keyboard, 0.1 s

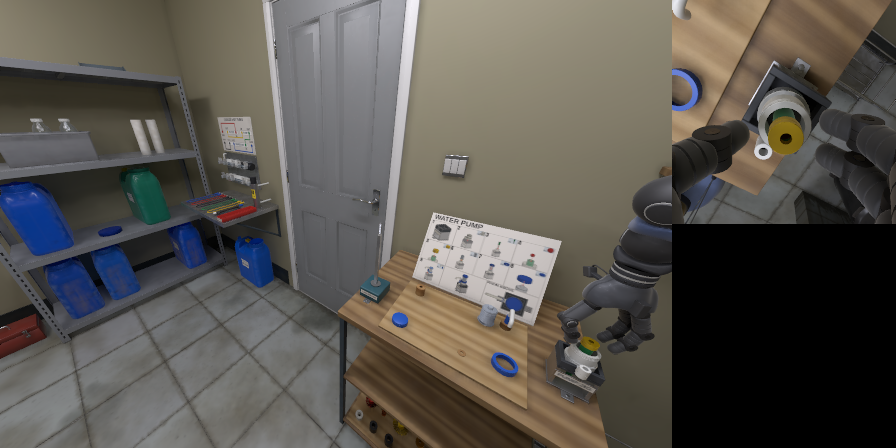R 609 478 370, 4 100 0, 98 -4 -18, 54, tips 0 -39 176, 15 37 178, -15 37 178. Base. Camera 641, 0 42 91, 100 1 0

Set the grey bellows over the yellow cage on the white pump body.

> a1 r14 w1 i1 e2 z2
